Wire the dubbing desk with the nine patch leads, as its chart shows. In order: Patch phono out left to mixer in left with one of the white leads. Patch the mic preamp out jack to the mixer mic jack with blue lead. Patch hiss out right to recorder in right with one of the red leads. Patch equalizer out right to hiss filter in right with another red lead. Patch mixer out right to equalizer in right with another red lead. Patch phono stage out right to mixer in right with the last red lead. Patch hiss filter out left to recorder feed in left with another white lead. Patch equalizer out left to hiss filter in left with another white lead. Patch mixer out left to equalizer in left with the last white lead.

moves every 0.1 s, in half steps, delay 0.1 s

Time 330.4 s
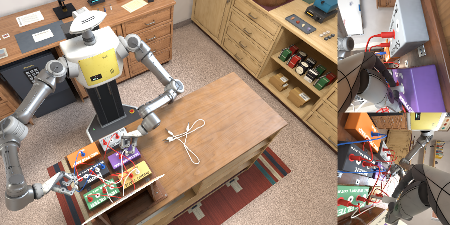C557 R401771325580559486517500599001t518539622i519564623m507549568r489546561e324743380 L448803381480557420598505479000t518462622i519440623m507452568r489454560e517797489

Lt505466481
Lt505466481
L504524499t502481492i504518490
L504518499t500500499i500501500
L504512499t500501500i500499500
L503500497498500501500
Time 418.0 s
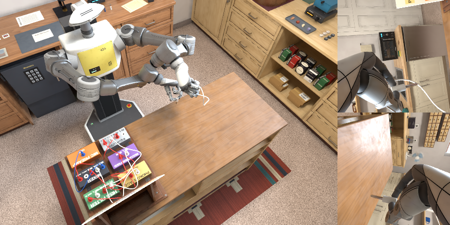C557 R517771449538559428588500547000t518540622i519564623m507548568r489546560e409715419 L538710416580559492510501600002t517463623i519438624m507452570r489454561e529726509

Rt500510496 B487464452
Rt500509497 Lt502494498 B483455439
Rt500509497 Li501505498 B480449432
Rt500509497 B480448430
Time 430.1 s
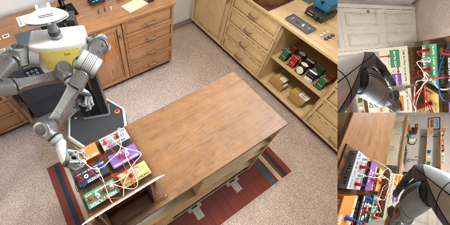C557 R390761420497564423600498494012t516531622i518571624m507547580r489543571e297710408 L407763352580560504495500600002t518462622i519437624m507452569r489454561e413695438

R459590492521474501500e414562481 L477542490499492498500
R459590494519474501500 L474552486499490498500
R457592495519474503500 L472562487501488498500t502496499i501506497
R459592492519474503500 L474568486502488499500
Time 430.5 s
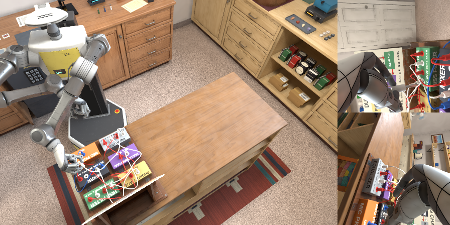C557 R382780420509574433599499512012t516531622i518571624m507547580r489543571e279725405 L401772351580559510488500599002t518462622i519437624m507452569r489454561e405705434

R461590492520474505500 L479572489500490500500
R461588494520472505500 L485572491500492500500e484548486
R466582494520472507500 L492568494499494498500e503554487
R474566494516478506500 L497554495e514544490
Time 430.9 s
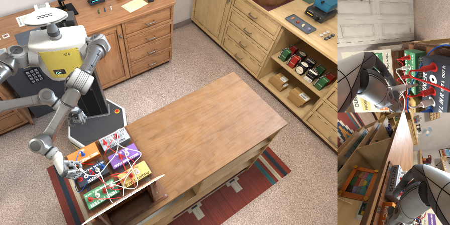C557 R374797420518582446595499531012t516531622i518571624m507547580r489543571e262735407 L397786350580558515482499598002t517463622i519438624m507452569r489454561e401719430

R484544494512484505500 L501538496e517524495
R495522495 L503520497
hold
hold
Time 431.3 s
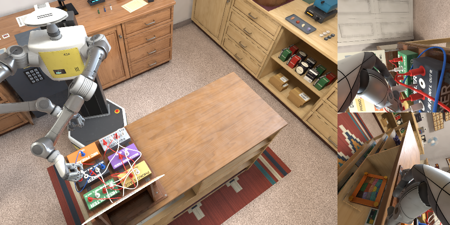C557 R372803420520585452592499538012t516531622i518571624m507547580r489543571e259735409 L398791350580558515481500598002t517463622i519438624m507452569r489454561e402724429

hold
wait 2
R504502499 L503504497
R506502498 L505506497t502495499
hold
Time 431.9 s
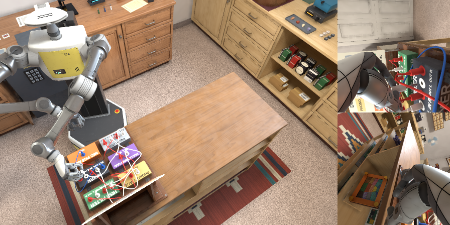C557 R372803420520585452593499538012t516531622i518571624m507547580r489543571e260735408 L398791350580558515482500598002t517463622i519438624m507452569r489454561e402724429

hold
hold
L499510498495500495500
R502504499 L498516499489500488500e499508498
